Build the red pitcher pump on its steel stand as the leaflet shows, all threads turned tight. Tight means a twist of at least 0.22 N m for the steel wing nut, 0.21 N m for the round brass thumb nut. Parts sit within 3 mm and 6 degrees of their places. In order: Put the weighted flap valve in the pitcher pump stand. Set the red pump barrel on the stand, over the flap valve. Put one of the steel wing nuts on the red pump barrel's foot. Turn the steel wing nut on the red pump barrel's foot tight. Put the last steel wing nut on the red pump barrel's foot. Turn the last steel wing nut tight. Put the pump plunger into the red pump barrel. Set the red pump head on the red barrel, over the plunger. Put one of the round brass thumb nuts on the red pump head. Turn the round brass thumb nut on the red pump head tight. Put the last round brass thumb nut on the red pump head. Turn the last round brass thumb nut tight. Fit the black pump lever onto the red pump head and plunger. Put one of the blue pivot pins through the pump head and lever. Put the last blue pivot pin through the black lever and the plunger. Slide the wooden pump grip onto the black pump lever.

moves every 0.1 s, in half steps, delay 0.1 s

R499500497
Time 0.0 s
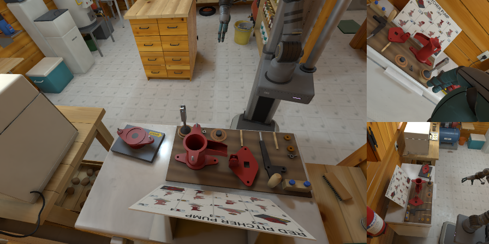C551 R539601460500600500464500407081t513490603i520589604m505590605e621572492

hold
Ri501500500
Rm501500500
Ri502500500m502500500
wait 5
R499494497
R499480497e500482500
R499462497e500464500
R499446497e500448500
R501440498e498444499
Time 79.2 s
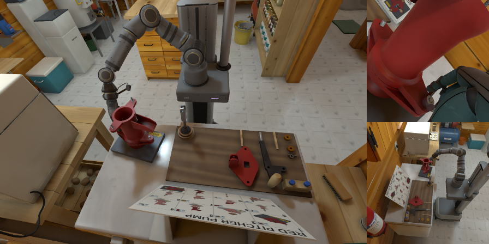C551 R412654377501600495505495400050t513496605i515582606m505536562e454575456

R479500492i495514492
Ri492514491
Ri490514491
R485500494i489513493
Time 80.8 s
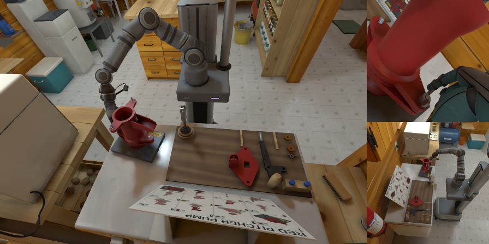C551 R410655376501600495507495400051t513496605i516584606m505536562e452577455

Ri485509494
Ri485508494
hold
R480502497i484508494
R488500498
R499498497i483507495
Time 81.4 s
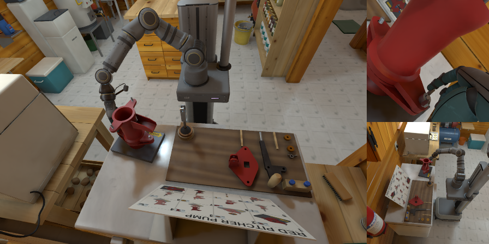C551 R410655376501600495508495400051t513496605i515584605m505536562e452577455

R507498498i483507494
R513496499501510503500i484506495
R511484500
R508472501i489506495
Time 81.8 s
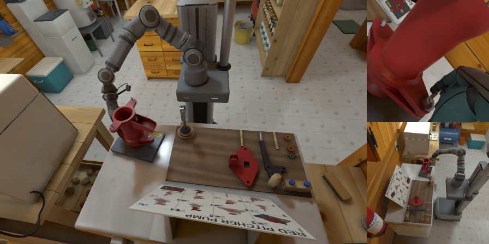C551 R412655376500600495505495400052t513496605i509586604m505536562e454575456

R507468511i493500498
R507470526i501494502
R509480561i504494502
R510488592i504496501
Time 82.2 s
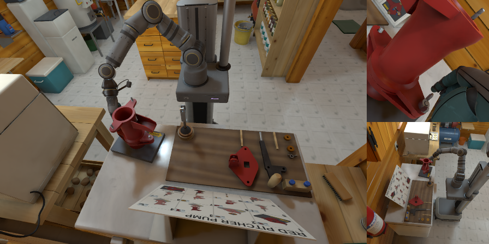C551 R413650379500600495503495400051t513496605i509585605m505536562e458571458

R513496618
R515500623
R515500608e541486560
R512500581e530492545
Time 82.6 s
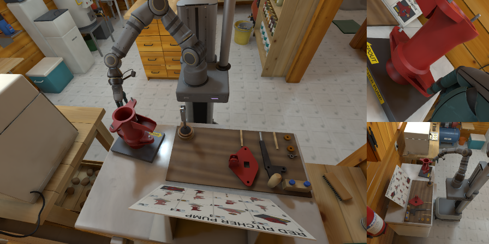C551 R415649397499600495503495400049t513496605i513579607m505536562e465567468

R508500548e518496526
R502502522
hold
hold
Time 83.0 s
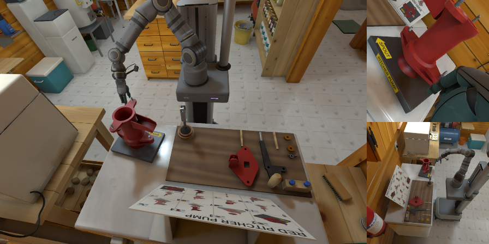C551 R417649406500600495503495400049t513496605i513579607m505536562e469566473

hold
hold
B500504500
B500516500
B500532500
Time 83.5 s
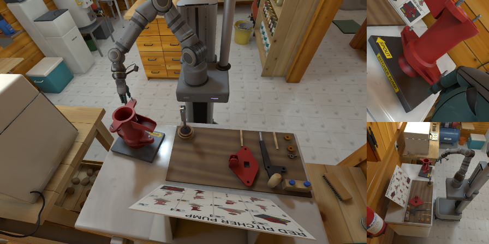C551 R417649406500600495503495400049t513496605i513579607m505536562e469566473

B499546500
B499553500
B499551499
B500543499
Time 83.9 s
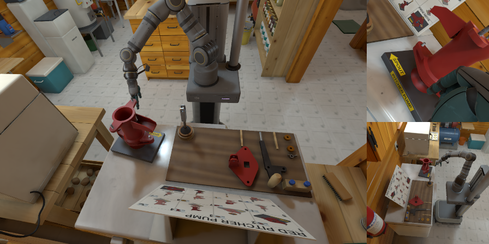C551 R434649404500600495503495400049t513496605i513579607m505536562e487566472

R496500499 B500529500
hold
hold
hold
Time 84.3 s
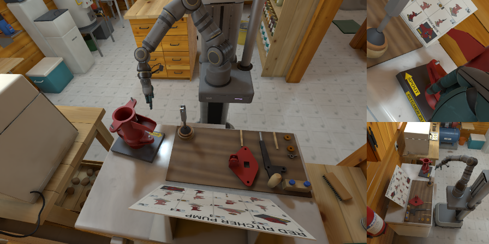C551 R448649403499600495503495400049t513496605i513579607m505536562e499566470

hold
hold
hold
hold
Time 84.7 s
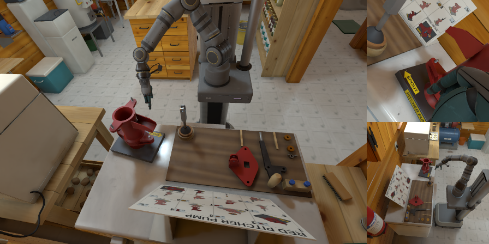C551 R447649403500600495503495400049t513496605i513579607m505536562e499566470

R516486485501498498500t500502500i500503499
R536470467502496494500t500507500i500497499
R563448440504494489500t500510500i500494499
R585430421506492485500t500510500
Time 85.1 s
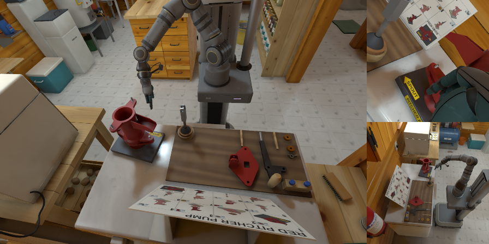C551 R450646400501600496504496400043t513501605i513577607m505536562e500564469

R603418408506490483500t500509499i500494499
R612412401507488481500t500508499i500491499
R617410399505488481500t500508500i500490500
R621414400506488479500t500502500i500495500
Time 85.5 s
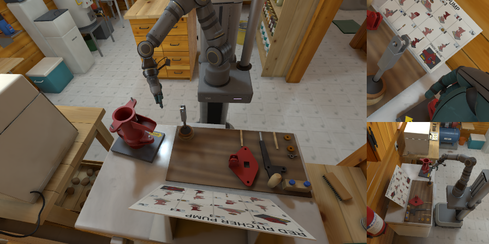C551 R467632385511599500509499400028t513512604i513567605m505536562e509558460

R626424404506488479500t500504500i500496500m500500499
R631438408507486477500t500499500m500501500
R632472415507486477500t500504500i500495500
R632506422507486477500t500504500m500500501
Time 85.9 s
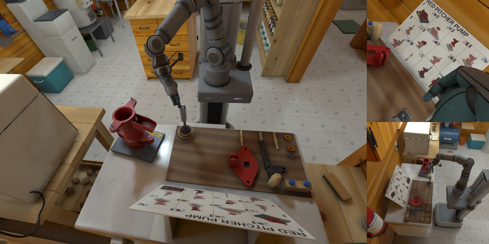C551 R488620370522597505516501401022t513514605i513562605m505537562e518555452

R633540424506486479500t500505500
R637558426507486477500t500504499i500495499m500499500
R642568425507486477500t500501500i500499500
R646572425507486477500i500501500
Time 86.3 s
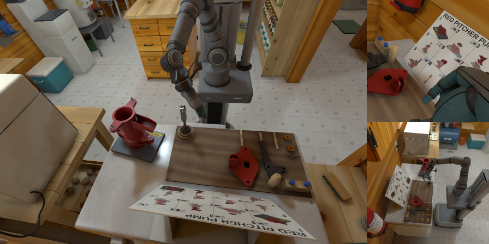C551 R511626357534593511525503403015t513520604i513557605m505536562e512556447

R647574427508486478500
R650576431508486478500i500501500m500501500
R650576437507486477500
R652578442507486477500t500501500
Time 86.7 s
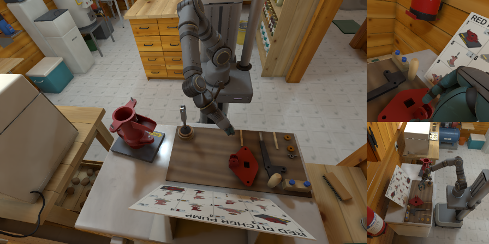C551 R536638346545587519533504406016t513519605i513559605m505536562e501564434

R653578446507488477500
R653578451507488477500
R655576458507486477500
R655576464507486477500
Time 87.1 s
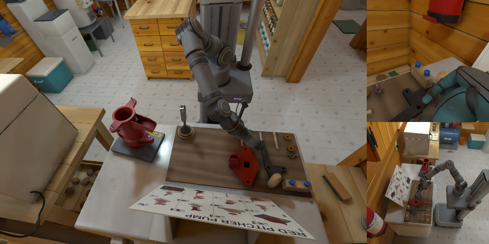C551 R562650337554579527541503409016t513520605i513559605m505537562e499576415

R648574470507488477500
R635570476506490479500
R602564485504492484500
R567554493502494490500
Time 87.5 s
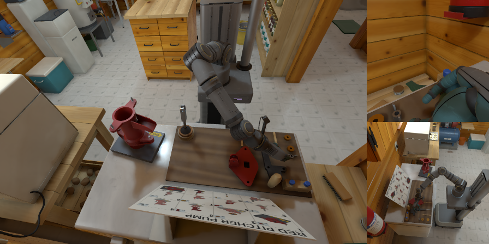C551 R587662333561570535549501413016t513520605i513559605m505537562e506591398

R532536499
R513518500
hold
hold
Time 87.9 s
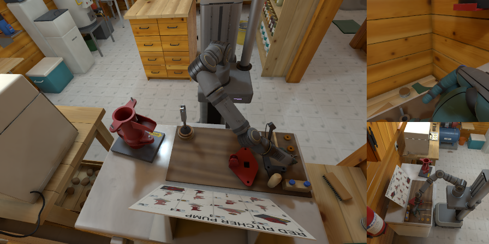C551 R593668333563568537551500414016t513520605i513559605m505537562e509600393

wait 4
R497496501
hold
hold
hold
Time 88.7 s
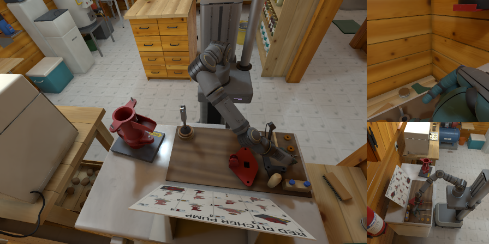C551 R593668333563569537550500414016t513520605i513559605m505537562e509600393

R498500499
hold
R500502500
R509512505501500498500
R517526511
R526536516
R528540517
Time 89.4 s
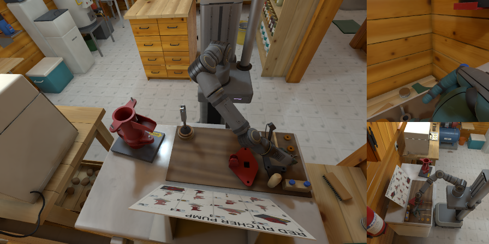C551 R594669333563568537550500414016t513520605i513559605m505537562e509601393

R524534515
R519526512
R512516509
hold
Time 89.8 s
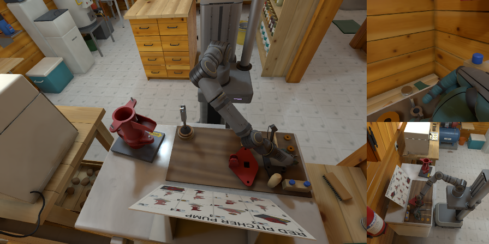C551 R599675336563568537550500414016t513520605i513559605m505537562e510605391

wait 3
Rt499499500
hold
R500500500
hold
hold
Rt500505500i500495500
hold
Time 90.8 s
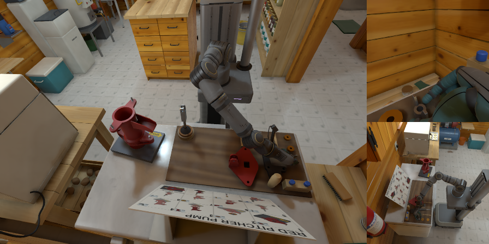C551 R599676336563568537550500414016t513520604i513559605m505537562e511606391

Ri500495500
Rt499504500i500495500
Rt499504500i500495500
Rt499504500i500494500
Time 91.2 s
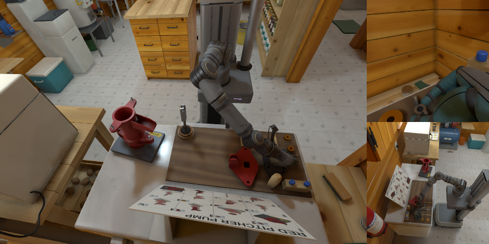C551 R599676336563568537550500414008t513524605i513554606m505537562e511606391

Rt499505500i500494500
Rt500504499i501495499
Rt500509497i501491496m500500498
Rt501513495i502487494m500500497
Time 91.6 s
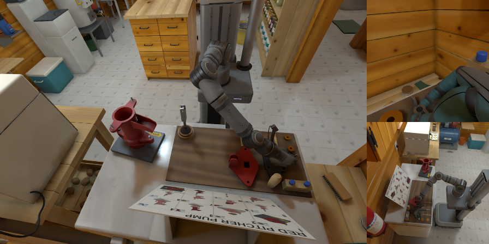C551 R599676336564568537550500414005t513526605i513551606m505537562e511606391

R500492500t501512496i502489496
R500474500t500507498i501494498m500500497
R496458499500502500500t500505499i501496499
R488448498500506500500m500500497
